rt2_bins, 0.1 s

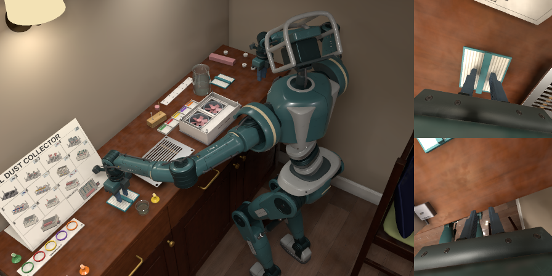R 425 -250 92, 0 0 -100, 6 -100 0, 25. L 348 655 22, 0 0 -100, 29 -96 0, 28. Base. Camera -692 1093 1359, 54 -47 -70, -68 -73 -4

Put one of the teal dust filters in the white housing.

0 128 128 128 128 128 128 197 128 128 128 128 128 128 189 128 128 128
